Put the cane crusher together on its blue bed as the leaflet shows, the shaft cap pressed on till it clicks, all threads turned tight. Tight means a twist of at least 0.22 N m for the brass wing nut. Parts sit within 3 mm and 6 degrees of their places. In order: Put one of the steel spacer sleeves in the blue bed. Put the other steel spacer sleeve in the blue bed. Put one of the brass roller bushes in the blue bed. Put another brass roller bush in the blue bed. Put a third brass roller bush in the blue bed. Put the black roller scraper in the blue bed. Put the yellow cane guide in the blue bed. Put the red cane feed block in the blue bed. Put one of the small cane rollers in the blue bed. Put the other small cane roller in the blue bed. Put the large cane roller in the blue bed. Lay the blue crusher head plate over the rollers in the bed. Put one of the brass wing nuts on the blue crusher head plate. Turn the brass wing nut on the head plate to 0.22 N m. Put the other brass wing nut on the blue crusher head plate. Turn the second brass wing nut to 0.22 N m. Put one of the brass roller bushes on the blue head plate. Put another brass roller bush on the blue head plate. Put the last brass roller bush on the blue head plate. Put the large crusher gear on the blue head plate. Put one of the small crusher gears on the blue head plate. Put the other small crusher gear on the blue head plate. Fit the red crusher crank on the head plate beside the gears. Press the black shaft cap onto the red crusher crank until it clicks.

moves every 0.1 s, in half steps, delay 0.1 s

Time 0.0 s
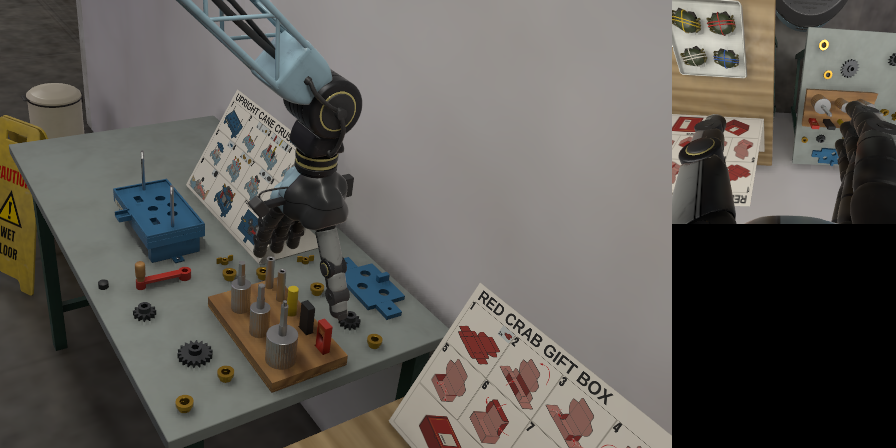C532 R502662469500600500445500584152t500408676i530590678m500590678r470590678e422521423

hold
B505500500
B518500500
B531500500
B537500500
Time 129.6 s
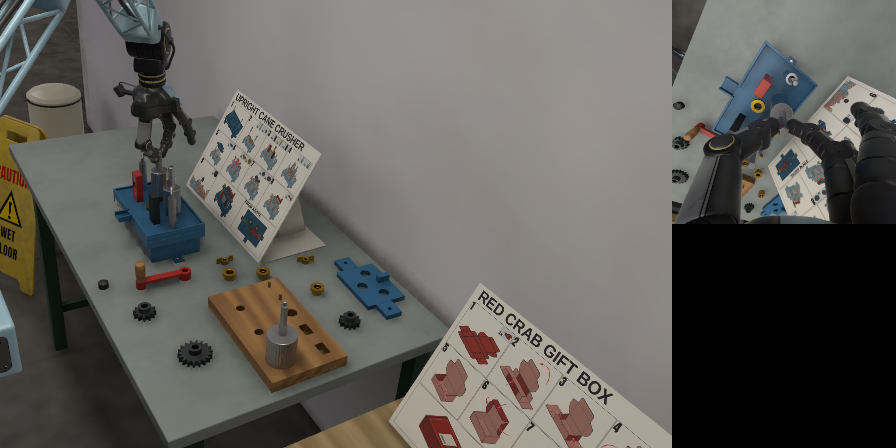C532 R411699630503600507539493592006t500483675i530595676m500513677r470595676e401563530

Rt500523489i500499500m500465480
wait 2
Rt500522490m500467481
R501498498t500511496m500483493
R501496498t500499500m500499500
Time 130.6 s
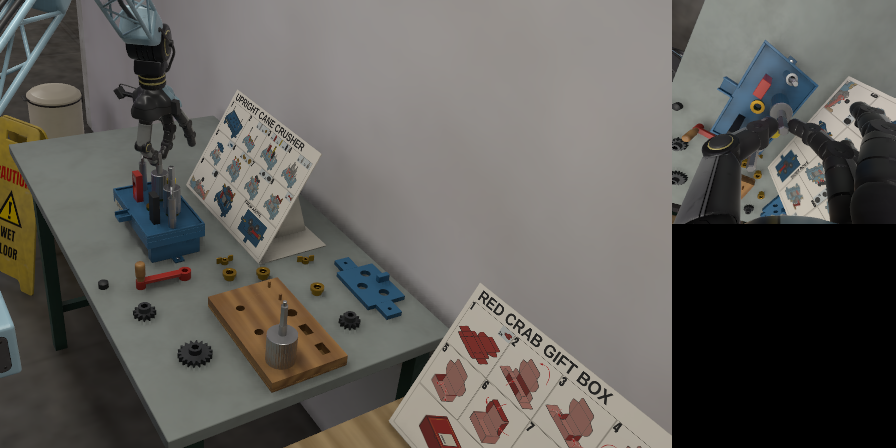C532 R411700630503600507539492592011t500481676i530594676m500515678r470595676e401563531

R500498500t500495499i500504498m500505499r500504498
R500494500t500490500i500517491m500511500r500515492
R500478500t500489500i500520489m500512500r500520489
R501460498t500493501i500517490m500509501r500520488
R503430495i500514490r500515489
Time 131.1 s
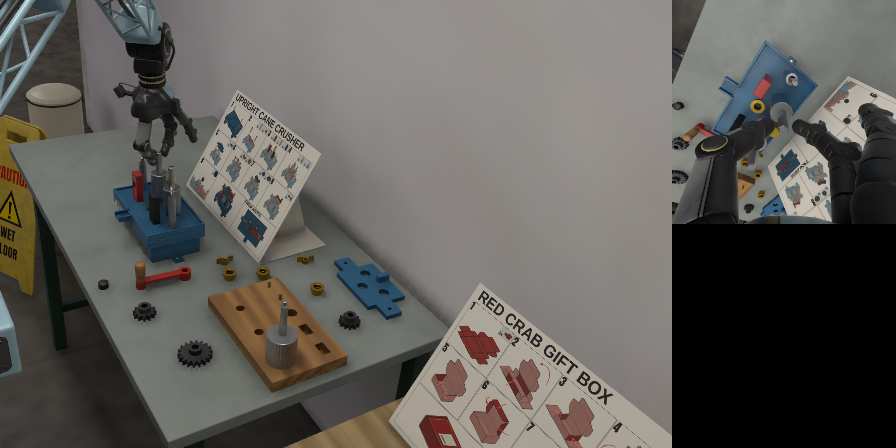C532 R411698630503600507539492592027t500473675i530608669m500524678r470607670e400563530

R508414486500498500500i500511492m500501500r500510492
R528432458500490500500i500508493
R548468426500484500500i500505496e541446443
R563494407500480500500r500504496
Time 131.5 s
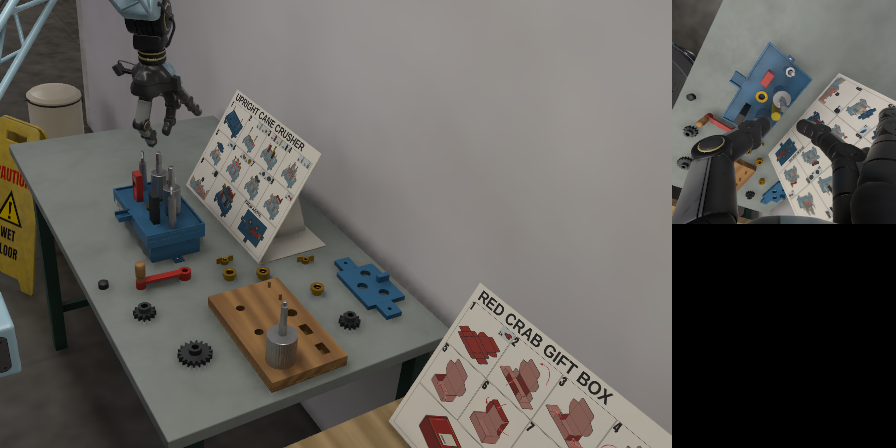C532 R413684626503600508536492593034t500470676i530622659m500527678r470621661e401553523

R564498405499480502500
R561500406497480501500
R562504409497480501500r500504496
R563506407498478499500
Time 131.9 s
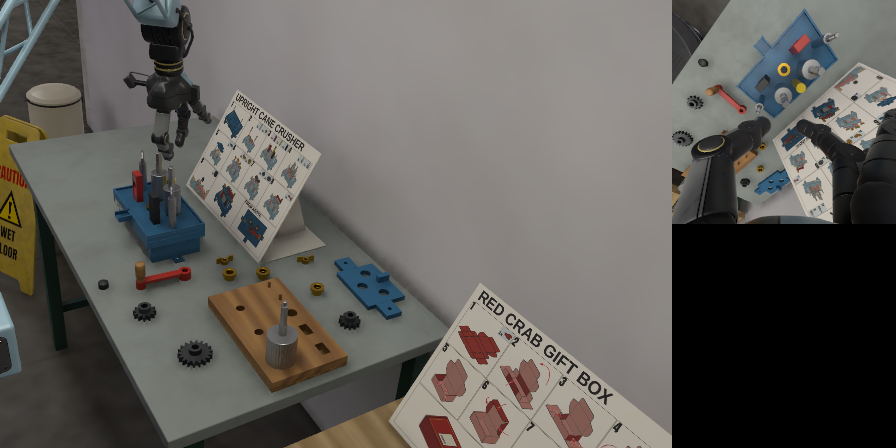C532 R426683608502600508522491597034t500470676i530625657m500527678r470621660e411544511

R563506407500478500500
R560508408499480502500
R561508406497480501500
R560510408497480501500
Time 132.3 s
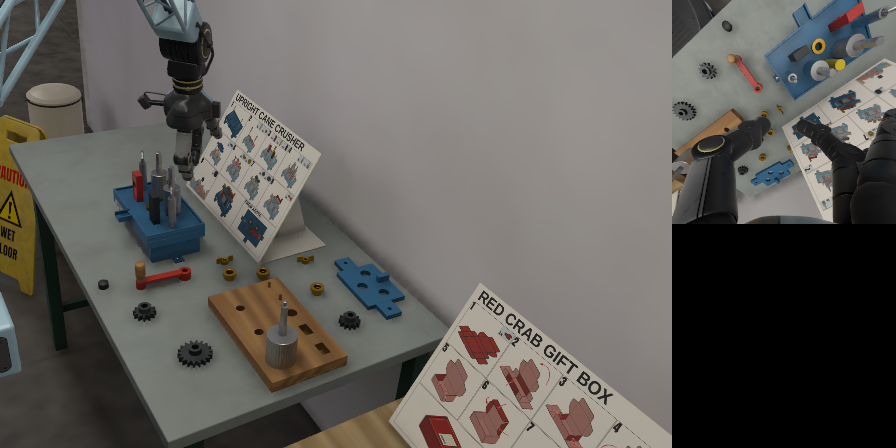C532 R439684589501600509507491599034t500470676i530625657m500527678r470621660e420538499

R560510408498480499500
R562510409500480500500
R562510409500480500500
R561510406499480502500
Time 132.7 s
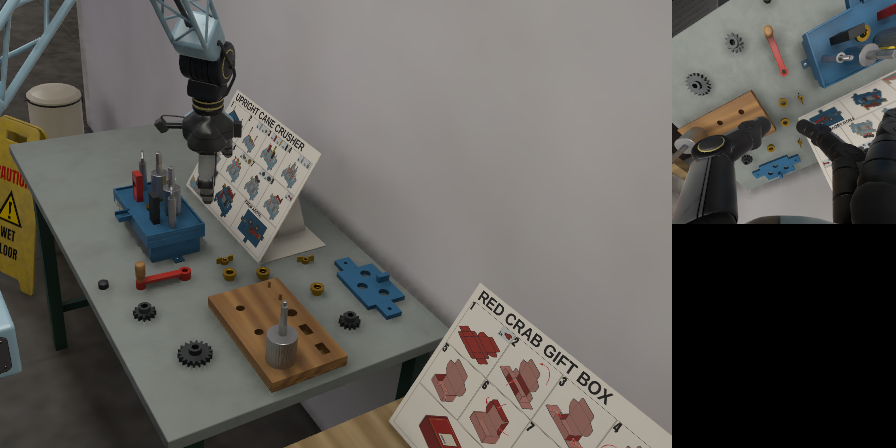C532 R451686570500600508492492599034t500470676i530625657m500527678r470621660e428534487

R560512408497480501500
R562514409498480499500
R560514408498480499500
R560514408499480502500
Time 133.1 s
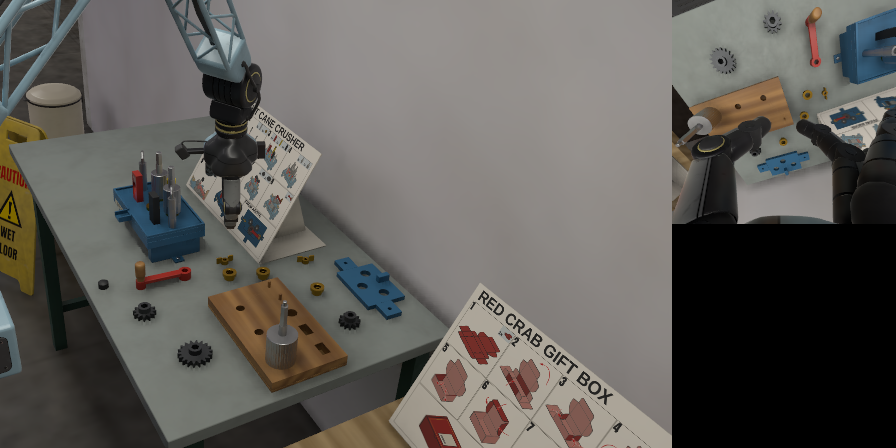C532 R464689551499600508477492597034t500470676i530625657m500527678r470621660e436532475

R562514409499480502500
R562516409500480500500
R560516408498480499500
R559518409498480499500
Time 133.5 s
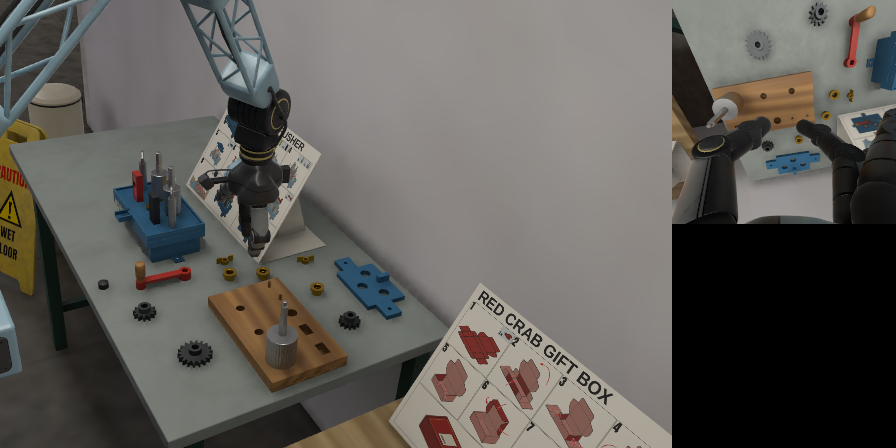C532 R477692532497600508463492593034t500470676i530625657m500527678r470621660e444533462

R558520411500480500500
R554522418500484500500
R546520429500486500500
R532520451498490499500
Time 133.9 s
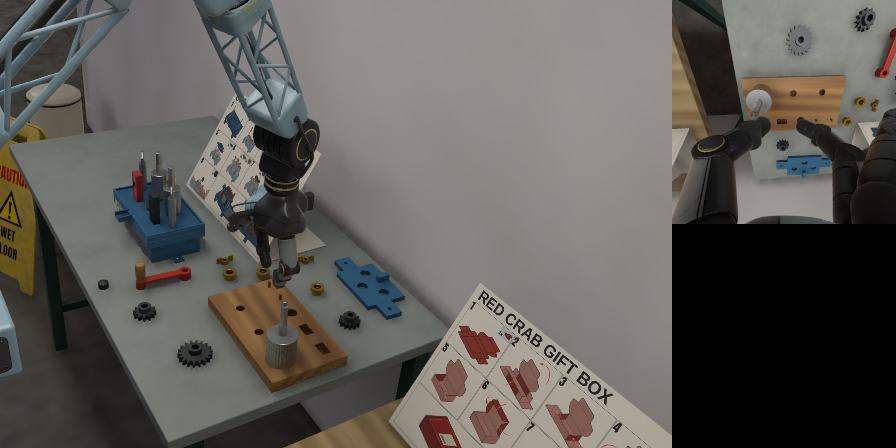C532 R489696514496600507451492587034t500470676i530625657m500527678r470621660e452535450

R520520468498492499500
R510512485
hold
hold
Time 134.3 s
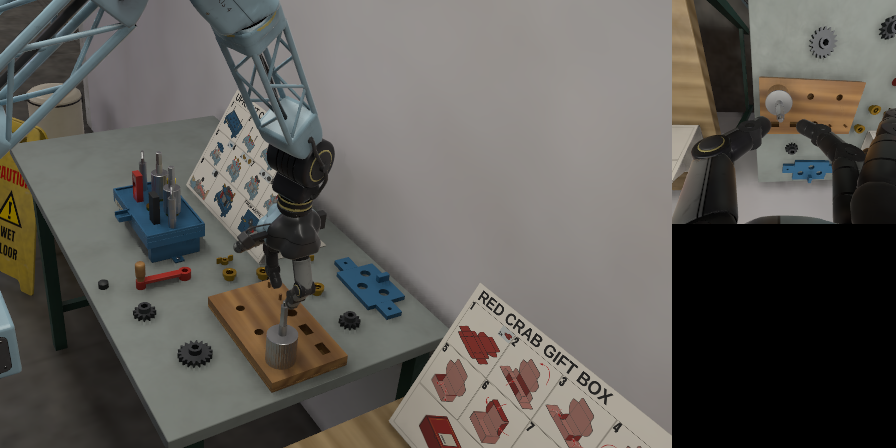C532 R494700507496600507446492584034t500470676i530625657m500527678r470621660e456538445

hold
R500520500t500504500m500497500r500504497
R502540501t500503499
R502552501t500510497i500497502m500485496r500500499
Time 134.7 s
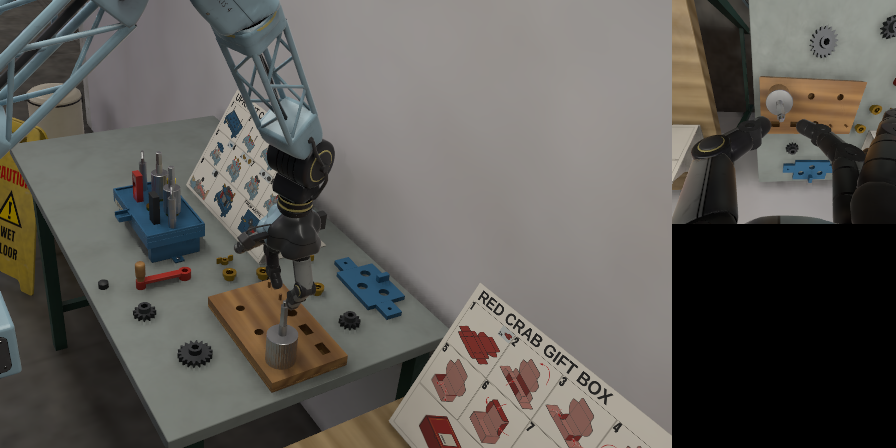C532 R494701507496600507446493584033t500470676i530625657m500527678r470622660e456538446

R502548501t500502500i500499500m500499500r500501499
R498530499t500503499m500496499
Rt500509498i500496503m500489497r500496504
R500500500500500500500t500499501i500502499m500503501r500501499
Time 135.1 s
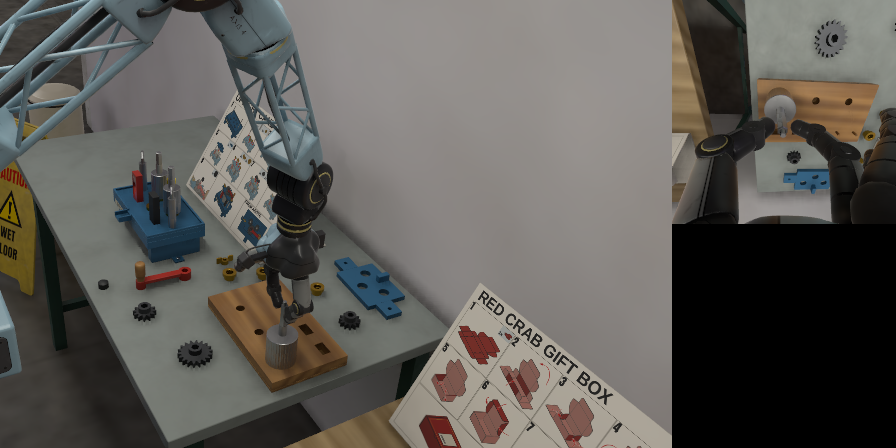C532 R494710507496600506446492584022t500476675i530623658m500520677r470624657e461544450

Rm500505502r500501499
Rt500497502m500505503
R501500498t500507498i500498502m500487496r500501499
R501498498500502500500t500518493i500494505m500472488r500497502
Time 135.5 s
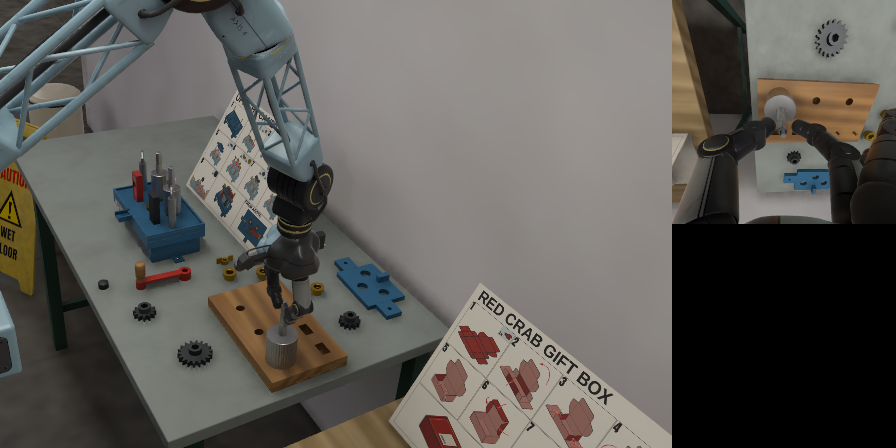C532 R494710507496600506446492584022t500476676i530625657m500521678r470622659e461544450

Rt500502501i500500499m500500501r500503497
Rt500500501i500502498m500500501r500504496
Rt500508497i500499501m500486495r500504497
Rt500518492i500493505m500471485r500499501
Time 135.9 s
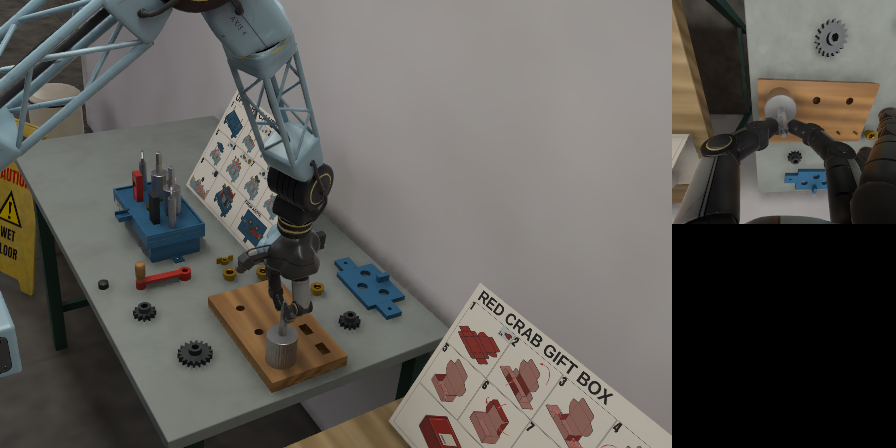C532 R494710507496600506447492584012t500480675i530622659m500515677r470619662e461544450

Rt500521490m500468482r500494504
Rt500522490i500492506m500468482r500491506
Ri500492505r500492506
Rt500521491i500492505r500492505
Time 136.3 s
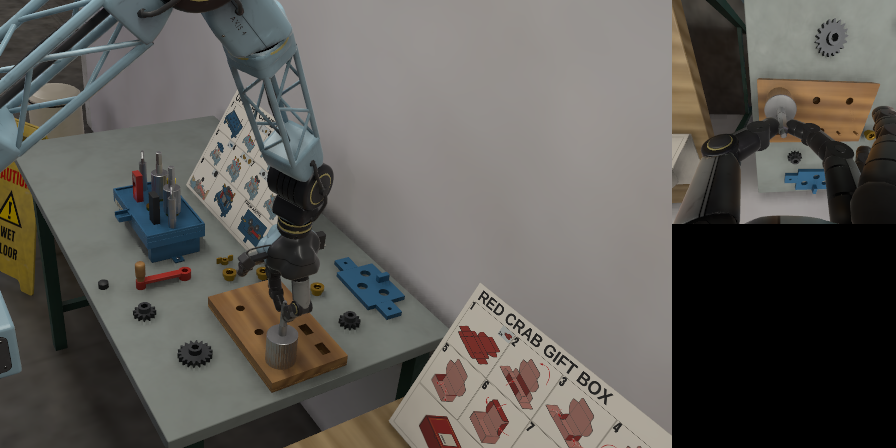C532 R494710507496600506447492584007t500482674i530615664m500512676r470614666e461544450

Ri500492505r500492505
Ri500492505r500493505
Ri500493504r500492504
R500494500i500493504r500495503
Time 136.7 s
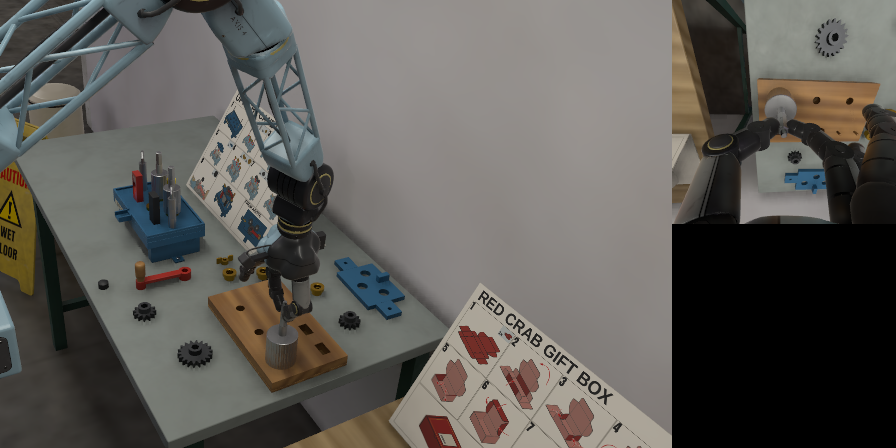C532 R494710507496600506447492584006t500483674i530606670m500512676r470606671e461544450

R500488500i500493504r500500499
R500472500i500494503r500498501
R498454504i500495503
R491436513r500495502
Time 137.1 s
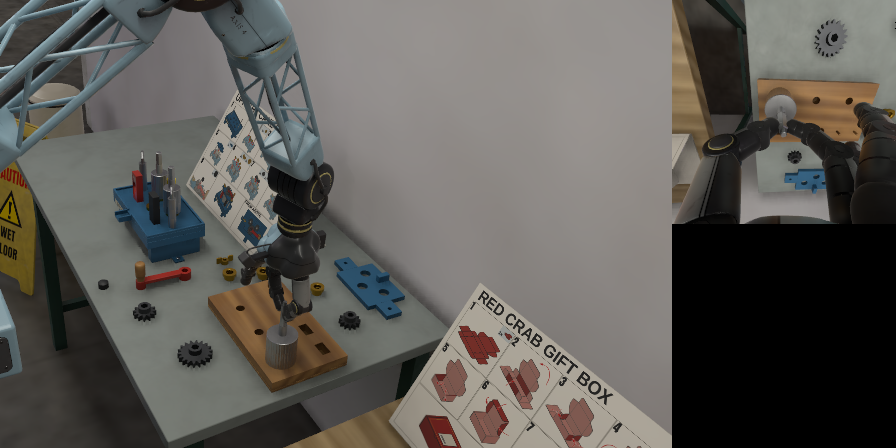C532 R494709507496600506447492584007t500482675i530598675m500512676r470602673e460543449

R482430524t500522490r500497501
R470436538m500478488r500498501
R460436551r500498501
R449442563t500496503i500530481m500510506r500528481
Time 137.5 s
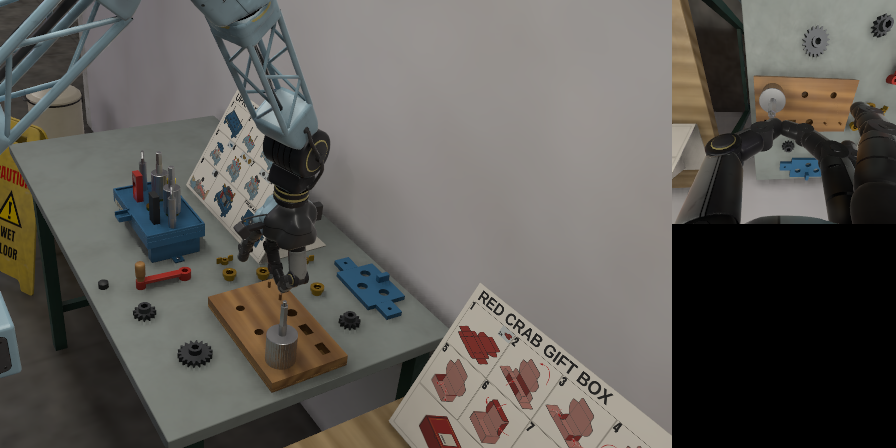C532 R491696512496600507447492584000t500487673i530595676m500503672r470597675e453535448

R462464548t500499502m500506505r500528481
Rt500501502m500504505
R500500500t500504501m500499502
R501500498500500500500t500500501m500504500
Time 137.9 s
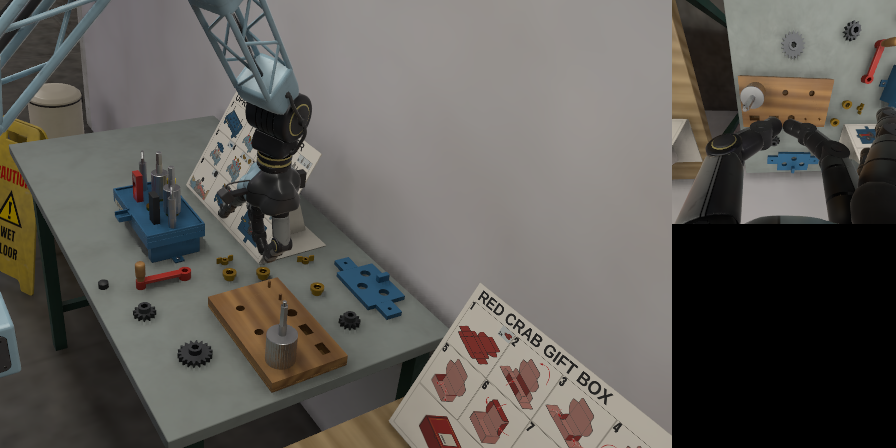C532 R483687521496600506447493584000t500485676i530622659m500509678r470622659e446531451

R504498493t500496500m500507500
R514502483t500492500m500511500
R527514463t500489499m500512500
R536532451t500488500m500512500
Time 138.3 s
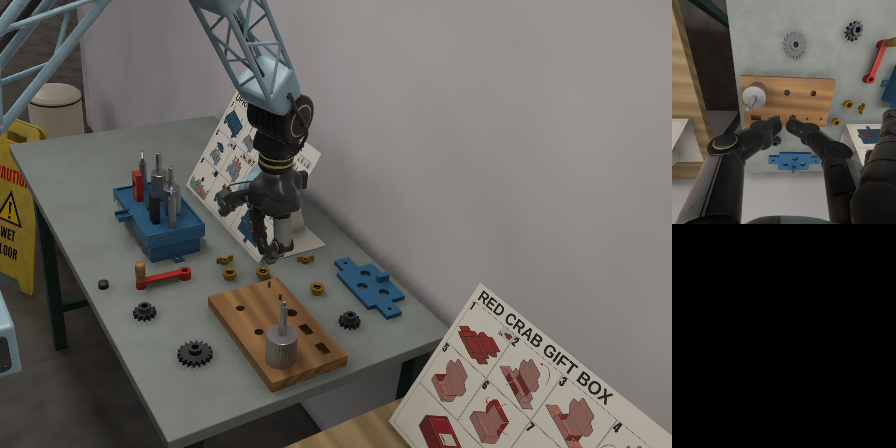C532 R485687519497600506447493584007t500484676i530624657m500514678r470624657e447531450

R537542450t500490500m500510500
R534544455500498500500t500493500m500506500
R525538468
R515530481500500500500
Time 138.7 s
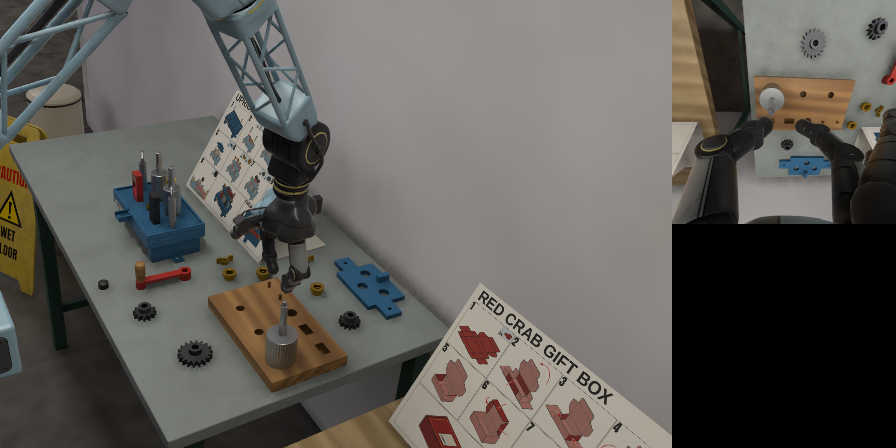C532 R492695509496600506446493584031t500472676i530624657m500527678r470624657e453535446

R508518490
hold
hold
hold
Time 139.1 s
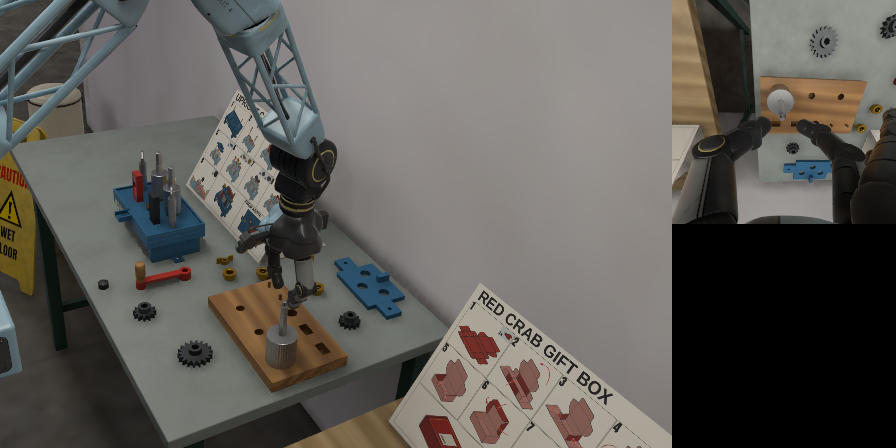C532 R494699507496600506446492584034t500471676i530624657m500527678r470624657e456538445

R499514502t500501500m500499500
R499530502t500504500m500496500
R497540501t500506499i500499501m500491498r500499501
R497538501t500501500i500501500m500499500r500501500
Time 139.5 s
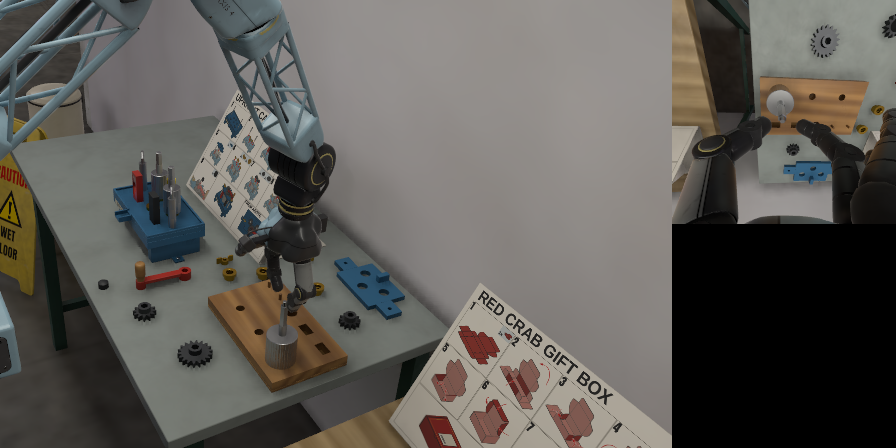C532 R494702507496600506446493584032t500471676i530624657m500526678r470624657e457539447

R497536501t500502500m500498500
R500534500t500508498i500496503m500489497r500496504
R502522501t500501500i500499500m500500501r500499501
Ri500502498m500502501r500501499
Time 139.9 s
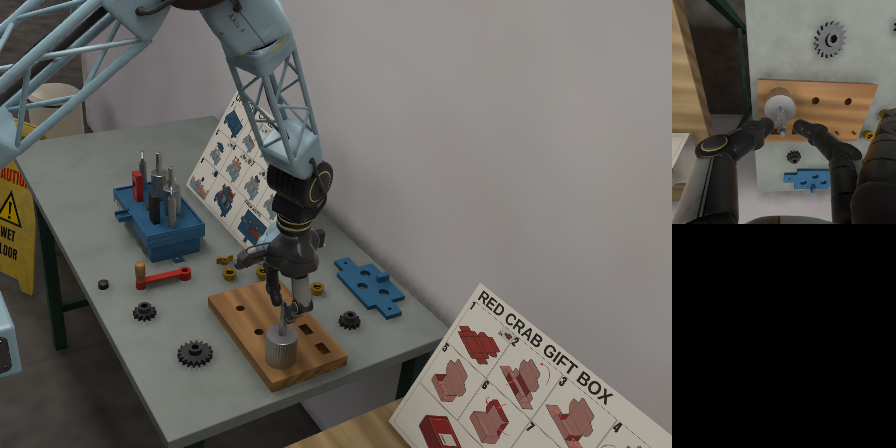C532 R494710507496600506446493584023t500475675i530623658m500521677r470624658e461544450

Ri500503497
hold
Rt500501500i500504496m500498500
R498500499t500504500m500495500
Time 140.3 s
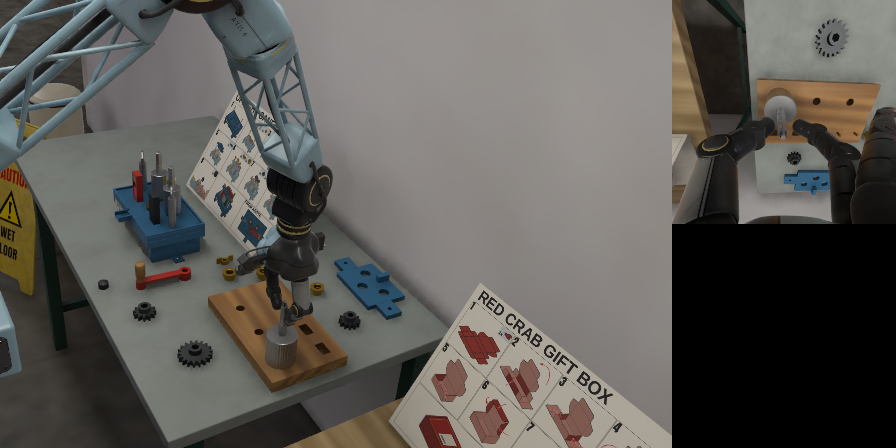C532 R494711507496600506446493584024t500476675i530619662m500522678r470623658e461544450

R499500497
Rt500504501m500495500
Rt500504501m500495500
Rt500504500m500495500
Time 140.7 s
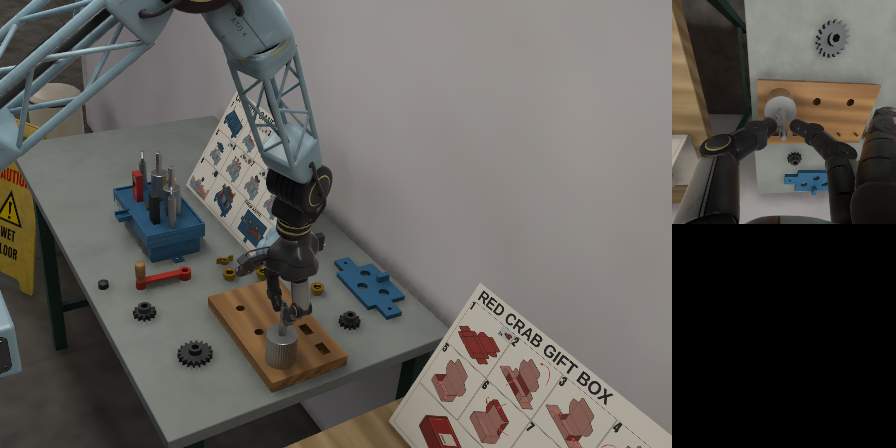C532 R494711507496600506446493584015t500479676i530619662m500518678r470623658e461544450

Rt500505500m500495500
Rt500501500m500499500
Rt500510496i500504497m500486494r500499500
Rt500518492i500500499m500473486r500496503
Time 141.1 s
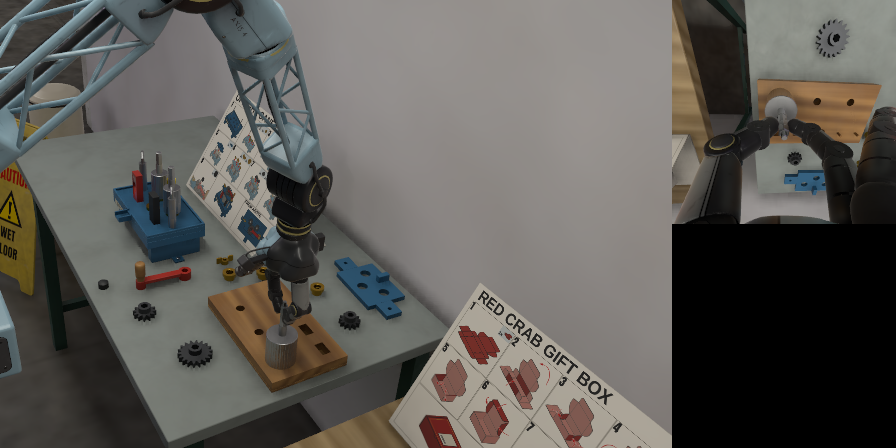C532 R494711507496600506446493584010t500481677i530619662m500514679r470623658e461544450

Rt500525487i500496503m500464479r500493506
Rt500524488i500492506r500493505
Rt500524488i500492506r500495504
Ri500492506r500495504
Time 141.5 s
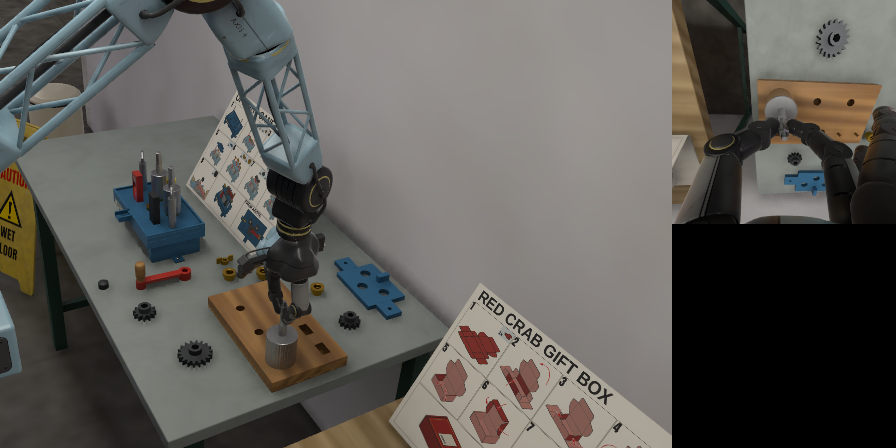C532 R494711507496600506446493584006t500483675i530615665m500513678r470613666e461544450

Ri500492505r500493504
Ri500492505r500496502
Ri500492505r500497502
Ri500492504r500494503
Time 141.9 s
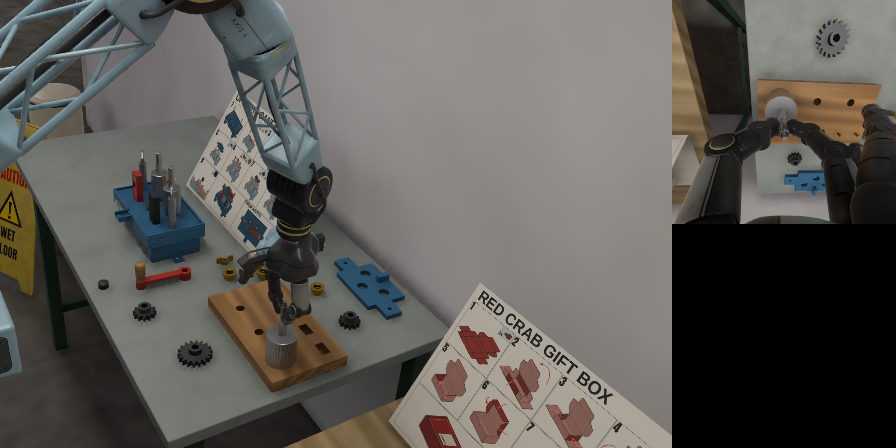C532 R494711507496600506446493584006t500483675i530606671m500513678r470607671e462544450

hold
Ri500496502r500496502
Ri500495502r500496502
Rr500495502
R499494502
